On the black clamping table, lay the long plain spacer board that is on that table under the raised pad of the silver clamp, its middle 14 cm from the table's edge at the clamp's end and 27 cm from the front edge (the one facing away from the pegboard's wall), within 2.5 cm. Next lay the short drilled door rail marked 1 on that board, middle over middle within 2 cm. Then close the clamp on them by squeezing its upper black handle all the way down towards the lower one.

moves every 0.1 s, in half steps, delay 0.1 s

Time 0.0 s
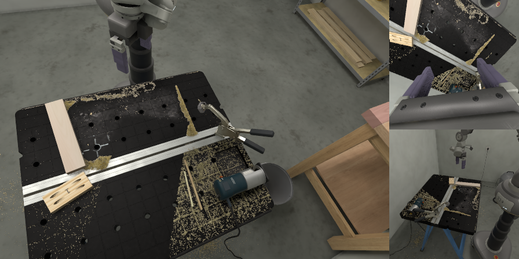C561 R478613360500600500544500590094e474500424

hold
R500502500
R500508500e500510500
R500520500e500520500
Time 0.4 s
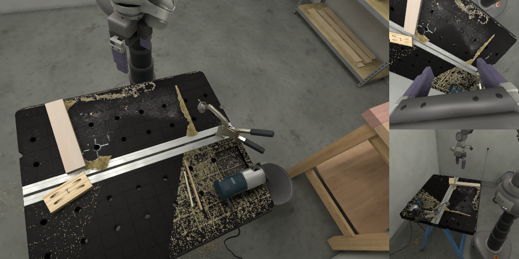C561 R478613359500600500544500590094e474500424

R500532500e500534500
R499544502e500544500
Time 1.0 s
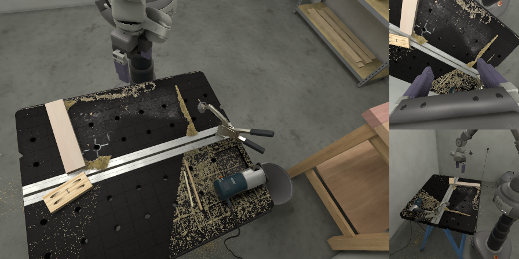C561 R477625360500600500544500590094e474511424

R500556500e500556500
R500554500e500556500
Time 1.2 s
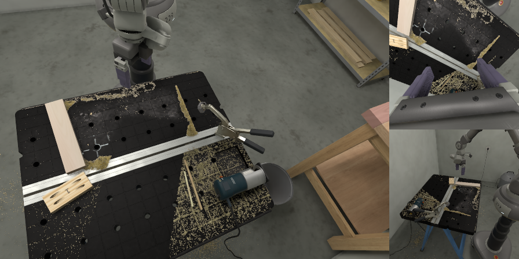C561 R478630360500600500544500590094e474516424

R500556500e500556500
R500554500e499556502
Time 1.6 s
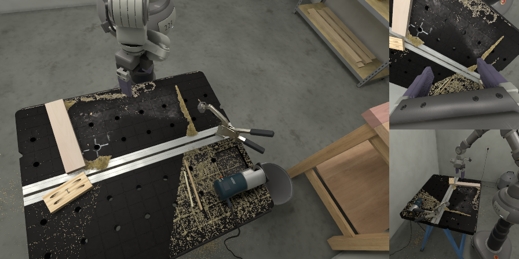C561 R478639359500600500544500590094e474525424

R500556500e500556500
R500558500e500556500
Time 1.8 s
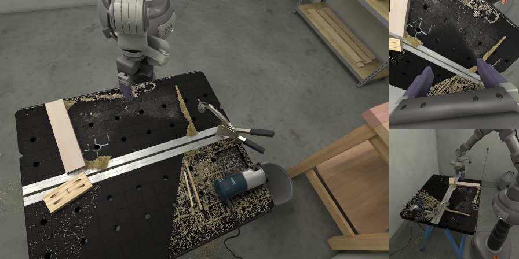C561 R478644360500600500544500590094e474530423

R500554500e500556500
R499554502e500556500
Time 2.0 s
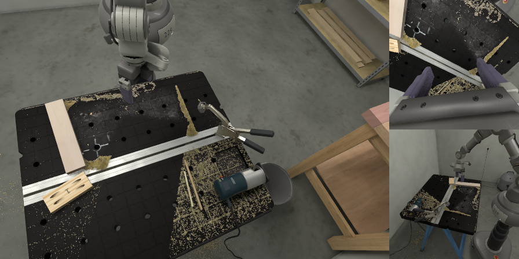C561 R478648359500600500544500590094e474534423

R499552502e500554503
R500556500e500556500
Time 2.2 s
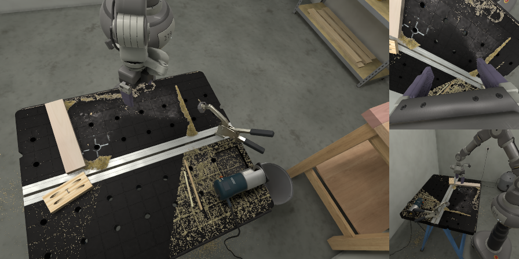C561 R477653360500600500544500590094e474539424

R500554500e500556500
R500556500e500556500
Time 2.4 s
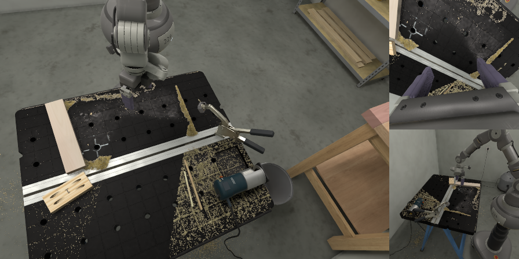C561 R478656360500600500544500590094e474541424

R500554500e499556502
R502556501e500556500
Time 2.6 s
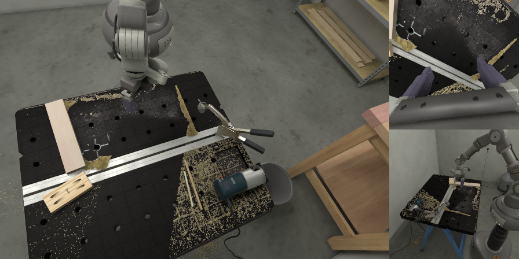C561 R478661359500600500544500590094e474546424

R502554501e500554500
R500552500e500552500
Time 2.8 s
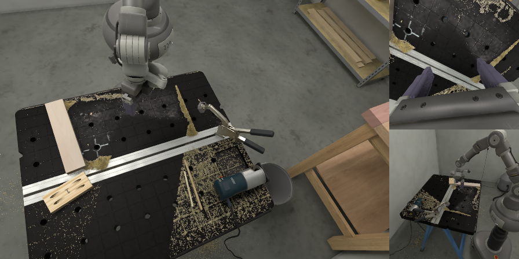C561 R478665359500600500544500590094e474550424

R500552500e500552500
R500548500e500552503
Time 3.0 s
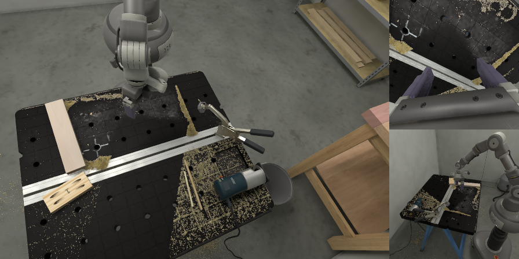C561 R478669360500600500544500590094e474554424

R499542502e499550507
R500530500e499538507
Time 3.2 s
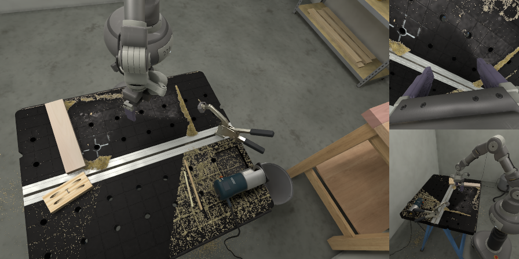C561 R478674359500600500544500590094e474561424

R499518502e499524504
R500508500
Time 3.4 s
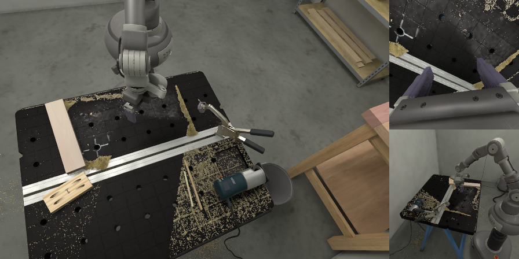C561 R478676360500600500544500590094e473563425

hold
hold
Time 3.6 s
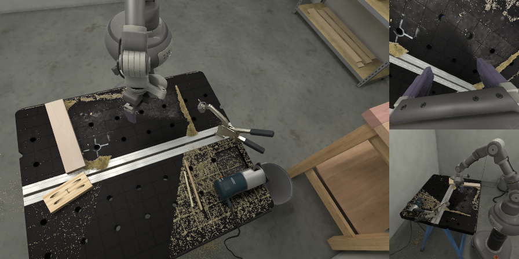C561 R478676360500600500544500590094e473564425

R476506499498506496500
R447510497495514491500
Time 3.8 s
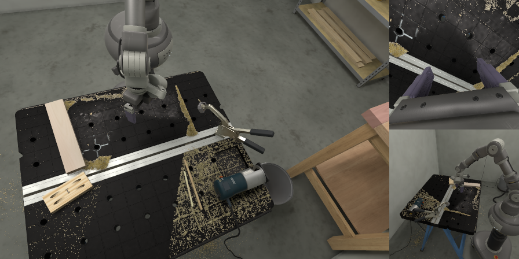C561 R477677360500600500544500590094e473564424

R410518495490524484500
R385522494488530480500
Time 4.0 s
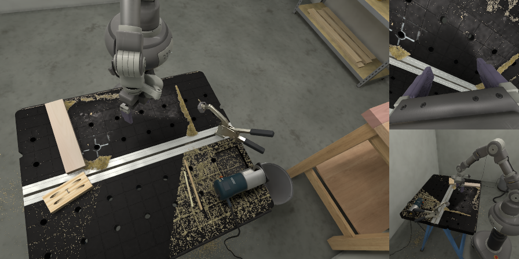C561 R471678359504600498549500587094e469564424

R372524491484532478500
R365524491484534478500
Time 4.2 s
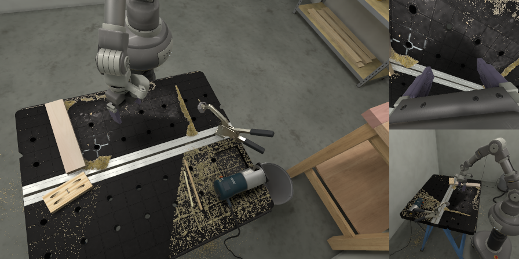C561 R461680358510599493557500582094e462564424

R363524490482534478500
R362524491480536480500
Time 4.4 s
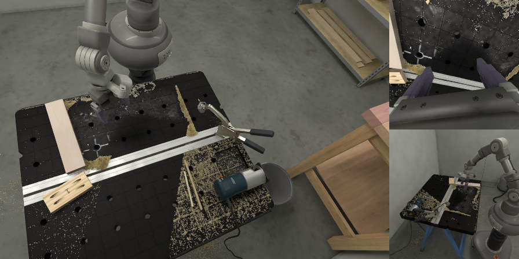C561 R453681358514598489562500578094e457564424

R362524491480536480500
R361524490479536481500
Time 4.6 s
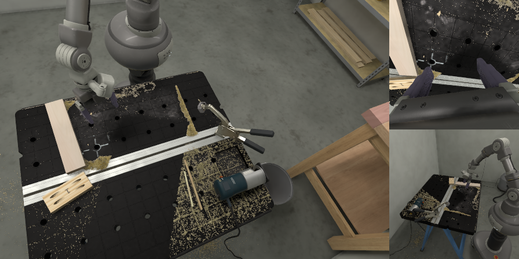C561 R442683357518597482570500572094e448566425

R362524488478534483500
R363528490478532486500
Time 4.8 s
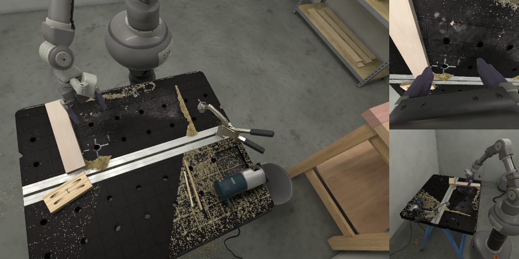C561 R428686356522594473578500562094e435570427

R369532492480530487500
R377536492483526489500
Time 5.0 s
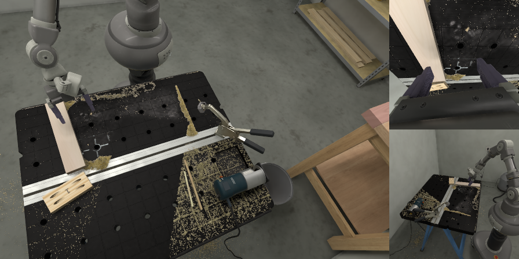C561 R417688355523591466583500555094e426573429

R398538494488518493500
R424536496492510497500
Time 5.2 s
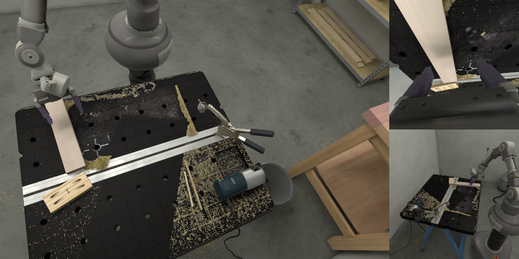C561 R410691354523590462586500551094e422575429

R456526498
R480514500497502500500
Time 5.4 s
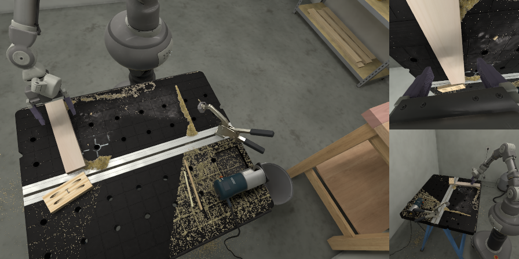C561 R403694354523588459587500549094e415581430

hold
hold
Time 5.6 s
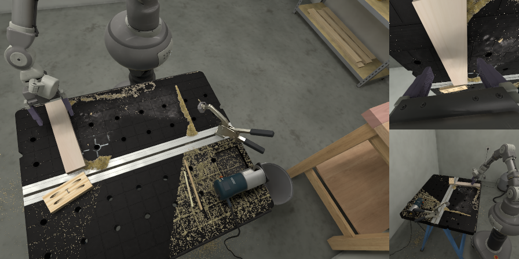C561 R402695354523588459588500548094e414581430

R501498498
hold
R502510497
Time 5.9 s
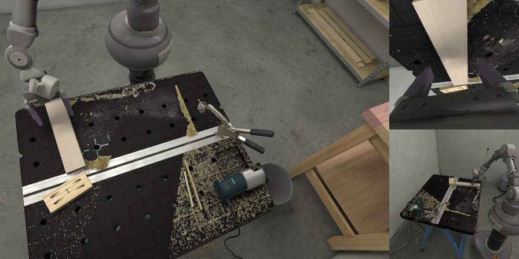C561 R402695354523588459588500548094e414581430

R506530492
R510548487
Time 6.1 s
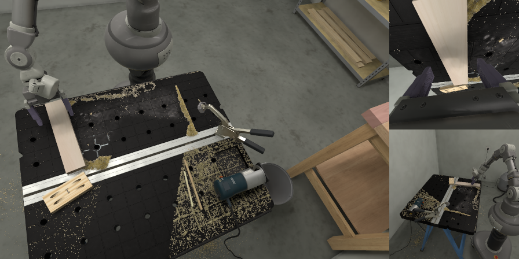C561 R402695354523588459588500548094e414582430

R512558484500502500500
R513548487500502500460
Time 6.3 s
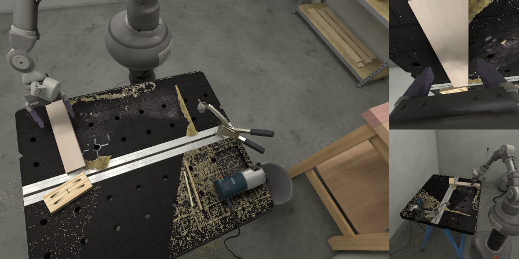C561 R403698353523588459588500548094e413584429

R508534493500502500460
R502516497500500500460
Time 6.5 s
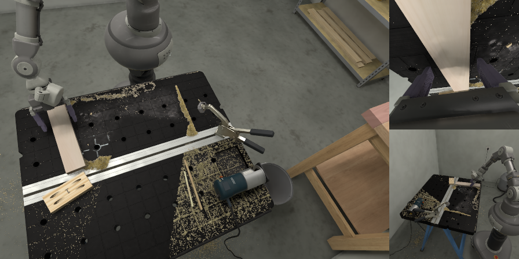C561 R404704351522588459588500548094e412588426

hold
R499500502500500500460
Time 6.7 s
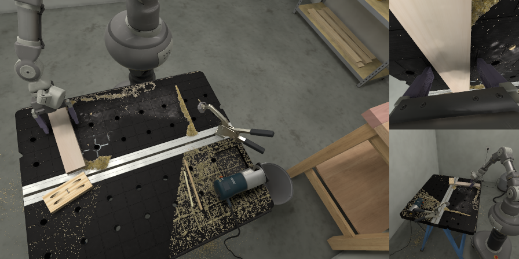C561 R404705351522588459588500548082e411589426

R499500502500500500460
R500500500500500500490
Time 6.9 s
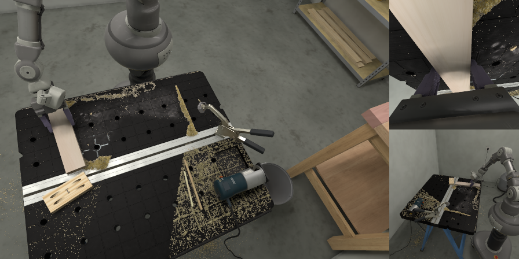C561 R404705351523588459588500548064e411589426

R500500500500500500490
R500500500500500500490
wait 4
R507476501
R522452502
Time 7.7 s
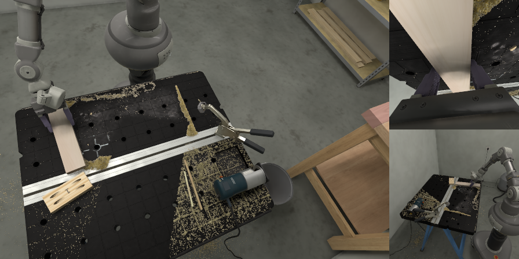C561 R404705351523588459588500548064e411589426

R554440499500502500500
R590448499500504500500
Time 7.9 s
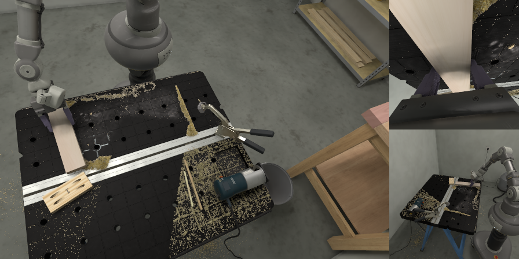C561 R406701351522588459588500548064e414584427

R621468495500506500500
R637484493500506500500
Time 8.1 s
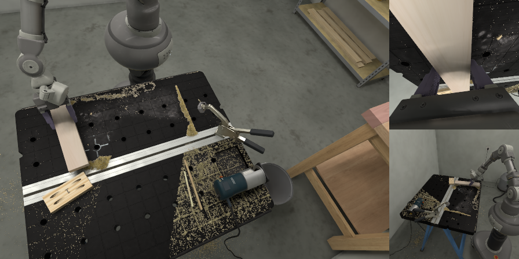C561 R413697351521588459589500546064e419580427

R646492492498506499500
R647496493498504499500
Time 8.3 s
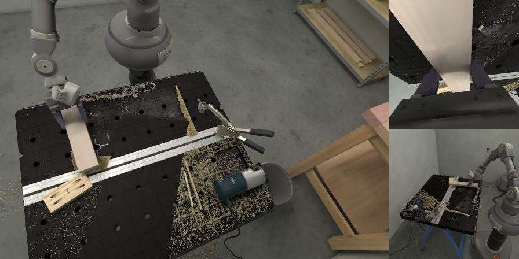C561 R421696351521589458589500545064e421578427

R648498502500504497500
R648498509500506497500
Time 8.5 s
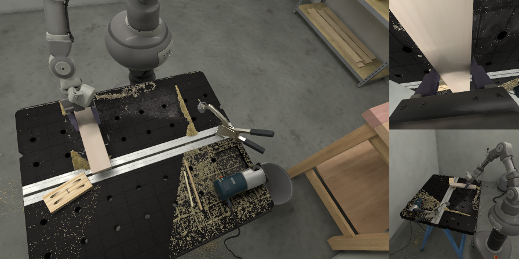C561 R436696350520588458590500543064e428575424

R646498521
R643498531498506499500
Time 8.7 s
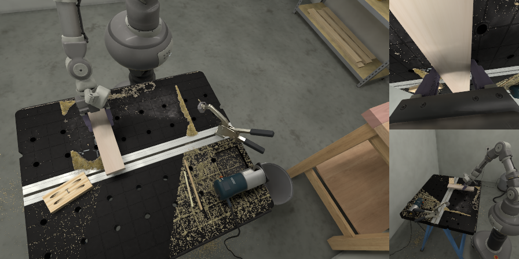C561 R448696351519588457591500541064e432574423

R642498543500504500500
R640498551500504500500e533492490
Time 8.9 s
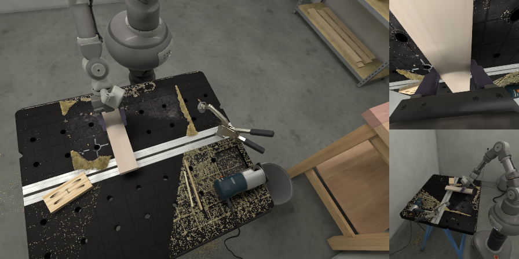C561 R457696352519588457592500540064e434574423

R636498560501504498500e531496489
R632498568500504497500e525502487
